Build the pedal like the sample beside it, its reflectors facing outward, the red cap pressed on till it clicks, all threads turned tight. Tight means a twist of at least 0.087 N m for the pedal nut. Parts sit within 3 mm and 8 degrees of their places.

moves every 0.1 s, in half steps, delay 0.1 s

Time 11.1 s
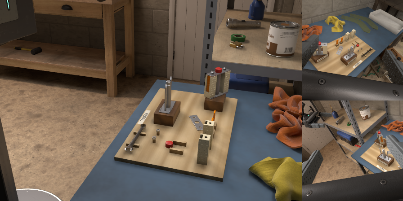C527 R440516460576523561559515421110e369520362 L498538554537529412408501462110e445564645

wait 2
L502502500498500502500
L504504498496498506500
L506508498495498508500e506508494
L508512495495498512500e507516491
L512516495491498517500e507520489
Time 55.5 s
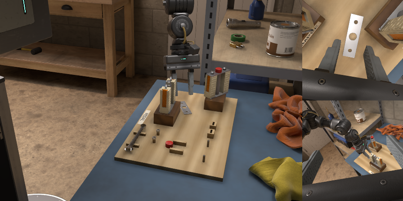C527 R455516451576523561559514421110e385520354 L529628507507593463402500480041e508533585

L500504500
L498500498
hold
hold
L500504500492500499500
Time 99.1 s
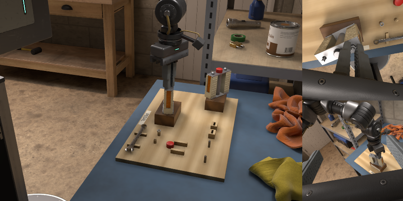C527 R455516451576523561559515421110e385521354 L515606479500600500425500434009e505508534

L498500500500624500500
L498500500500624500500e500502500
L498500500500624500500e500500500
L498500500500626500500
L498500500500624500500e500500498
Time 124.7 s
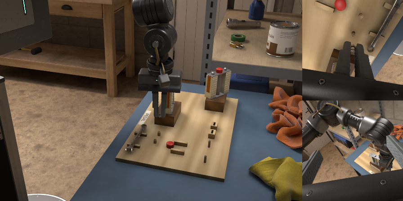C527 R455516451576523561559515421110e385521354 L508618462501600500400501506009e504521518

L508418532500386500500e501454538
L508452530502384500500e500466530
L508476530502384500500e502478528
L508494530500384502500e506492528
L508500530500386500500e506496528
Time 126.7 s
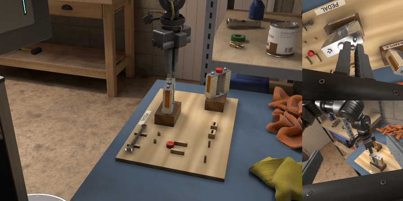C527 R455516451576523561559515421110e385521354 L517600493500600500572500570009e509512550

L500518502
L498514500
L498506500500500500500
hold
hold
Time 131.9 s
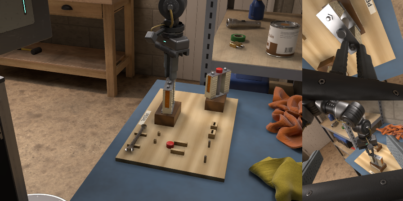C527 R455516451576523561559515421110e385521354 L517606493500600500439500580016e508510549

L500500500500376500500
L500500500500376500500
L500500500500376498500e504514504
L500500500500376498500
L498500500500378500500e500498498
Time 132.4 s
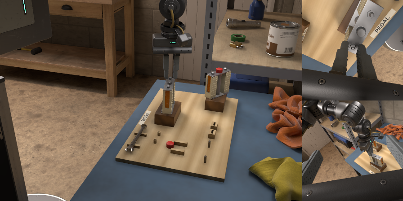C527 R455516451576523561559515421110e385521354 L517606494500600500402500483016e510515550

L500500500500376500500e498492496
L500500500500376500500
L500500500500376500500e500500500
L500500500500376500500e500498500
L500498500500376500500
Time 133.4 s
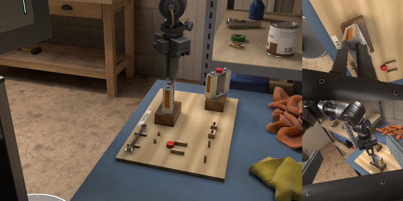C527 R455516451576523561559515421110e385521354 L517606494500600500570500429016e510516550

L500500500500376500500
L500500500500378500500e502506502
L500500500500376500500e500498500
L500498500500376500500
L500500500500384500484e502508504
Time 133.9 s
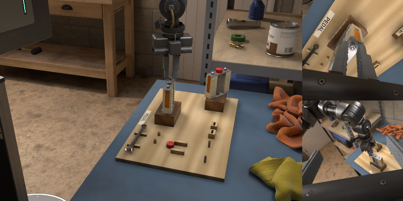C527 R455516451576523561559515421110e385520354 L517606494500600500595500530016e510515550

L500500500500424500500
L500500500500470500500
hold
hold
hold
L500500500500548500500
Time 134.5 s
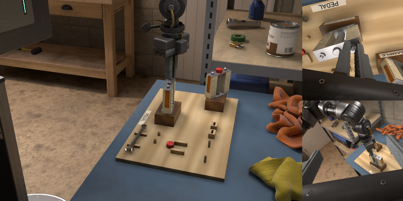C527 R455516451576523561559515421110e385521354 L517606494500600500566500575009e510517551

L500500500500596500500
L500500500500622500500e494480494
L500500500500622500500
L500500500500624500500
L502500500500624500500e493480490
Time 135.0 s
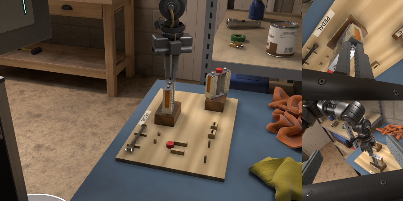C527 R455516451576523561559515421110e385521354 L517606494500600500600500510009e509514550

L502500500500624500500
L502500500500624500500
L502500500500624500500
L502500500500624498500e498494494
L502500502500624498500
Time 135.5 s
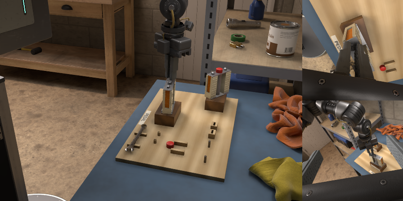C527 R455516451576523561559515421110e385521354 L517606493499600500555501416009e508509548

L500500500500624500500
L502500500502624500500e502504498
L502500500500622500500
L502500500500624500500e502506504
L502500500500624500500
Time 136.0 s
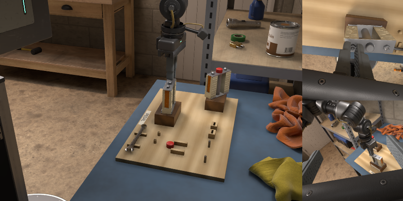C527 R455516451576523561559515421110e385520354 L517606493500600501451500413009e508509548

L500500500500624498500
L500500500500624498500e500500502
L502500500500626500500
L502500500500624500500e500500504
L502500500500622500500e502506504
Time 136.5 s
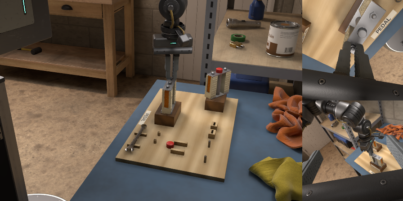C527 R455516451576523561559515421110e385521354 L518606493500600500400500504009e508509548

L500500500500624500500
L500500500500624500500
L500500500500618500500
L500500500500576500500
L500500500500530500510
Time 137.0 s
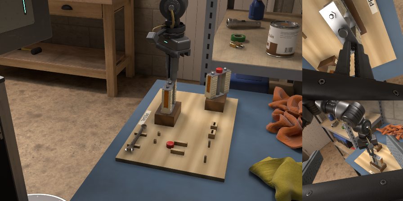C527 R455516451576523561559514421110e385521354 L518606493500600500455501589009e507508548

L500500500500506500507
hold
hold
L500500500500490500500
L500500500500450500500
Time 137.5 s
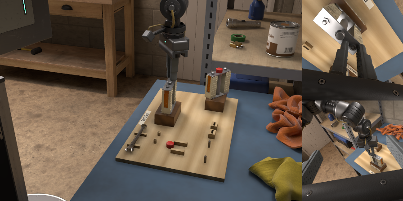C527 R455516451576523561559515421110e385521354 L518606493500600500468501595016e507507547

L500500502500406500500
L500500500500382500500e506516506
L500500500500378500500
L500500500500376500500
L500500500500376500500e504514504
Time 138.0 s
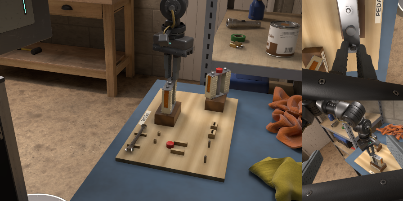C527 R455516451576523561559515421110e385521354 L518606493500600500412500547016e508511548

L500500502500376500500
L498500500500376500500
L498500500500376500500
L500500500500378500500
L500500502500376500500e500498498
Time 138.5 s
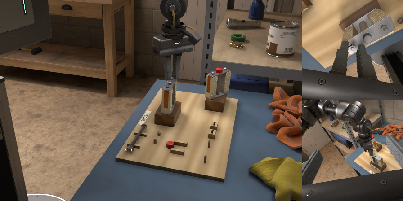C527 R455516451576523561559515421110e385521354 L518606493500600500418500443016e510515550

L500500500500376500500
L500498500500378500500e500500498
L500500500500376500500e498494496
L500500500500376500500
L498500500500378500500e500502500
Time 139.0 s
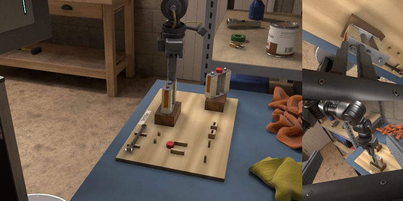C527 R455516451576523561559515421110e385521354 L518606493500600500513500401016e510515550

L500500502500378500500e498496498
L500498500500376500500
L500498500500376500500e502508502
L498500500500376500500e500498500
L500500500500378500500
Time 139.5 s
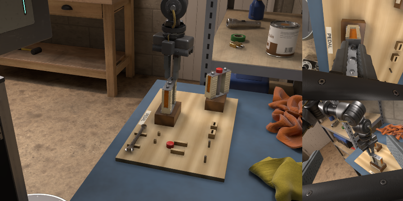C527 R455516451576523561559515421110e385521354 L518606493500600500597500476016e510516550

L500500500500378500500e502506500
L500500500500376502500e498494500
L500500500500384502484
L500500500500426500500
L500500500500468500500
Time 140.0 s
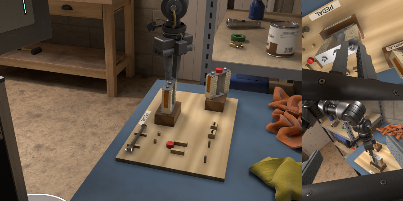C527 R455516451576523561559515421110e385521354 L518606493499600500576501566016e510515550

hold
hold
hold
L500500500500550500500e496484496
L500500500500598500500
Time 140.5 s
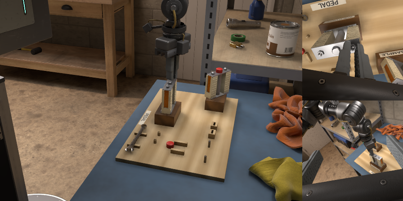C527 R455516451576523561559515421110e385521354 L518606493499600500565501576009e510516550

L500500500500622500500
L500500502500622500500
L500500502500624500500e493480492
L500500502500624500500
L500500500500624500500
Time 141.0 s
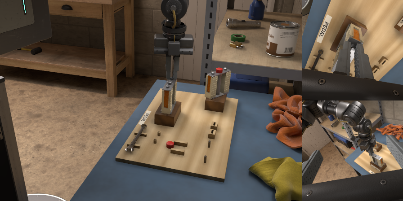C527 R455516451576523561559515421110e385521354 L518606493499600500599501489009e509512549

L500500500500624500500
L500500502500624500500e498494496
L500500502500624500500
L500500502500624498500e500502502
L500500500500622498500
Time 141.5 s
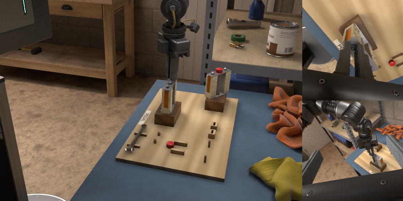C527 R455516451576523561559515421110e385521354 L518606493499600500535501406009e508509548

L500500500500624500500e500500500
L500500500500624500500e502504500
L500500500500624500500
L500500500500622500500e500500500
L500500500500624500500
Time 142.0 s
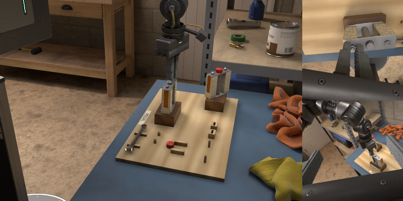C527 R455516451576523561559515421110e385521354 L518606493500600500434500425009e508509548

L500500500500624500500e500500500
L500500500500624500500e502506504
L500500500500622500500
L500500500500622500500
L500500500500624500500e500500502
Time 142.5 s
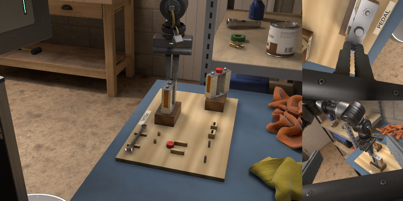C527 R455516451576523561559515421110e385521354 L518606493500600500403500524009e508509548

L500500500500624500500
L500500500500616500500
L500500500500576500500
L500500500500532500510
L500500500500506500507
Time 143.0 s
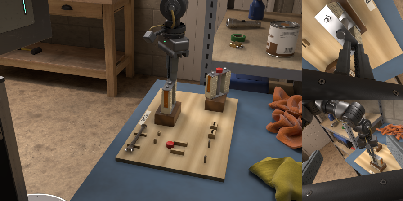C527 R455516451576523561559515421110e385521354 L518606493500600500464500593009e507508548

hold
hold
L500498500500492500500
L500500500500452500500
L500500500500406500500
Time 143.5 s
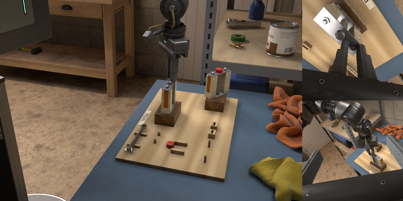C527 R455516451576523561559515421110e385521354 L518606493500600500465500594016e507508547

L500500500500382500500
L500500502500378500500
L500500502500378500500
L500500500500376500500
L498500500500376500500e504512502
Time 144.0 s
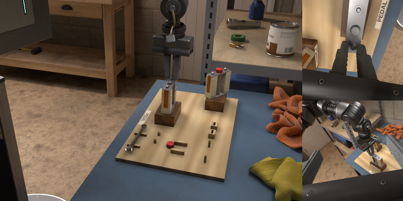C527 R455516451576523561559515421110e385521354 L518606493500600500403500526016e509513550

L500500500500376500500
L500500500500376500500
L500500500500376500500e500500498
L500500500500376500500
L498500500502376500500e500502498
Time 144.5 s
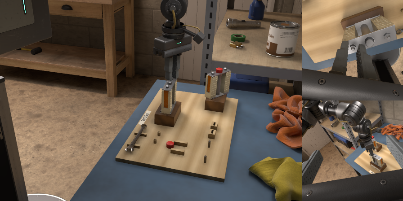C527 R455516451576523561559515421110e385521354 L518607493500600500433500426016e510516550

L498500502500376500500e498496498
L500498500500376500500
L500498500500376500500e500500500
L500500500500378500500e500498498
L500500500500376500500e500498498
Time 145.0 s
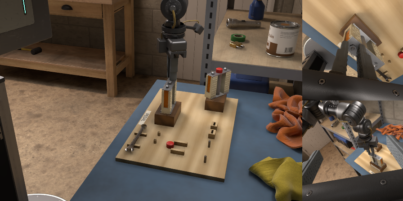C527 R455516451576523561559515421110e385521354 L518606493500600500535500406016e510516550

L500500500500376500500
L500500500500376500500e500500500
L500500500500376500500e498494500
L498500500500376500500
L498500500500376500500e500500502
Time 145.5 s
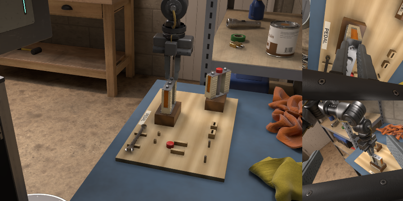C527 R455516451576523561559515421110e385521354 L518606493500600500599500487016e510516550

L500500500500376500500e500498500
L500500500500384500484
L500500500500424500500
hold
hold
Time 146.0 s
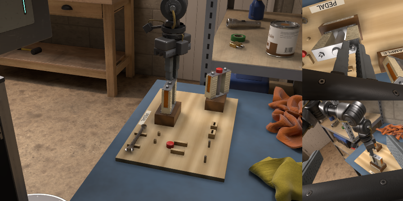C527 R455516451576523561559515421110e385521354 L518606493500600500567500574010e510517550

hold
hold
L500500500500548500500e496486498
L500500500500596500500
L500500500500622500500
L500500500500624500500e494478494
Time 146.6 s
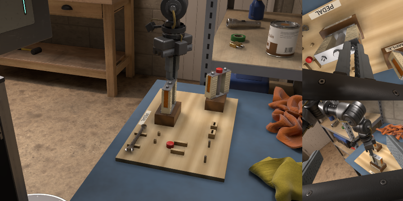C527 R455516451576523561559515421110e385521354 L518606493500600500586500552009e510515550

L500500500500622500500
L500500500500622500500
L500500500500622500500
L500500500500624500500e491476491
L500500500500626500500e496488494
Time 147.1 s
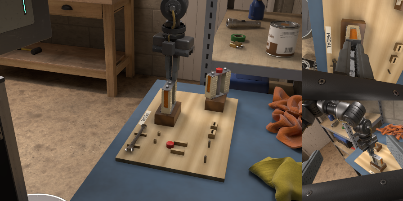C527 R455516451576523561559515421110e385521354 L518607493500600500586500449009e509511549

L500500500502624500500
L500500500502624500500
L500500502500622500500e502504502
L500500502500624500500
L500500500500622500500
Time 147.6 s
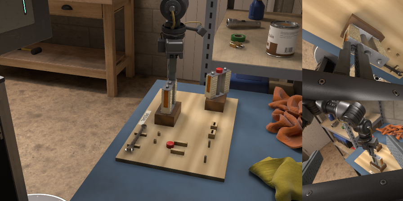C527 R455516451576523561559515421110e385521354 L518607493500600500493500400009e508509547

L500500500500624500500e500502502
L500500500500624500500
L500500500500624500500e500502502
L500500500500624500500e502504502
L500500500500624500500
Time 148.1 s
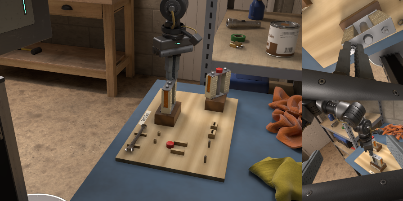C527 R455516451576523561559515421110e385521354 L518607493500600500408500460009e508509547

L500500500500624500500e502504504
L500500500500624500500
L500500502500624500500
L500500500500624500500e500500502
L500500500500614500500
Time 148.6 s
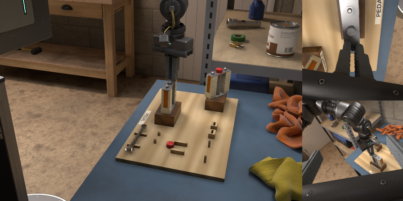C527 R455516451576523561559515421110e385521354 L518607493500600500422500563009e508509548

L500500500500576500500
L500500500500530500510
L500500500500506500507
L500500500500500500500
hold
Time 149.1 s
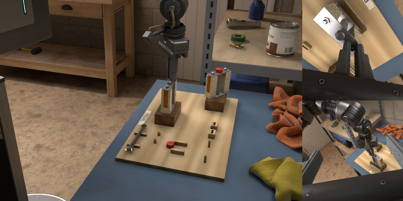C527 R455516451576523561559515421110e385521354 L518607493500600500467500594012e508509548

L500498502500492500500
L500498502500452500500
L500500500500406500500
L500502500500382500500
L500500500500376500500
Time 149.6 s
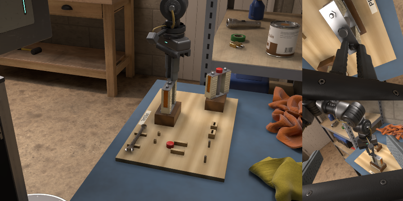C527 R455516451576523561559515421110e385521354 L518607493500600500439500579016e508510549

L500500500500376500500
L500500500500378500500
L500500500500378500500e504514502
L500500500500378500500
L500500500500376500500e498494498
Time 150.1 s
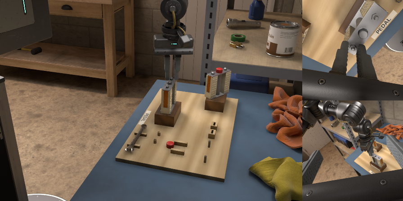C527 R455516451576523561559515421110e385521354 L518607493500600500402500482016e510516550

L498500500500374500500
L498498500502376500500e500500498
L500498500500378500500e500498498
L500500500500376500500
L500500500500376500500e502506504
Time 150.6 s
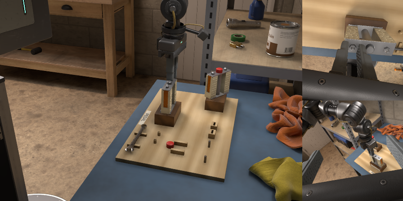C527 R455516451576523561559515421110e385520354 L518606493500600500481500402016e510516550

L500500502500376500500e498494498
L500500500500376500500
L498500500500376500500e500502500
L500500500500376500500e498494498
L500500500500376500500
